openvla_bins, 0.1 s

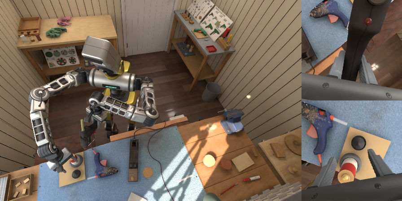R -469 378 886, 14 67 73, -64 62 -44, 66. L -319 141 903, -23 72 66, -84 -49 24, 28. Base. Camera 2030, 9 -56 -83

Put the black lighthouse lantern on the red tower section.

128 135 128 133 122 136 153 128 128 128 128 128 128 0 128 128 128
